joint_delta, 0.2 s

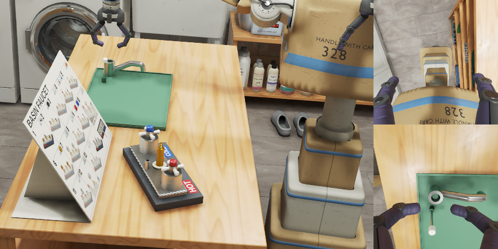R joints 37 117 -117 46 -26 63 -39, -113 -797 974, 0 0 -100, -7 100 0, 46, tips 0 -32 130, 0 31 131. L joints 166 -12 -124 82 -29 78 -62, 283 -8 1226, 0 0 -100, 0 -100 0, 126, tips 0 75 146, 0 -74 147. Torso joints 505. Base. Camera 1870 -324 1810, -87 -8 -48, -13 99 8

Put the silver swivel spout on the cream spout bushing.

R508492501520505472492492t500502500i500496499 L500500500500500500500500 B500500500
